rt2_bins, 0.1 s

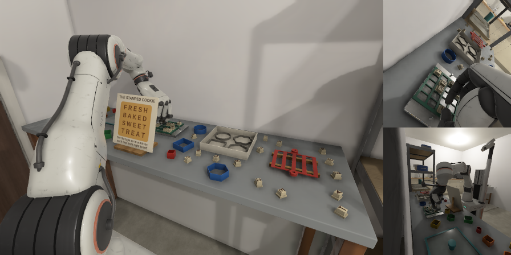R 636 275 853, -9 9 -99, 4 -100 -9, 2, tips 24 49 155, 26 81 157, 9 64 89, -14 61 80, -31 59 72. Base. Camera -25 -268 1189, 81 44 -39, 47 -88 -2

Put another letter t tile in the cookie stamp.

0 131 117 136 127 126 126 239 128 128 128 128 130 128 128 126 134 128 125 131 128 127 131 128 128 128
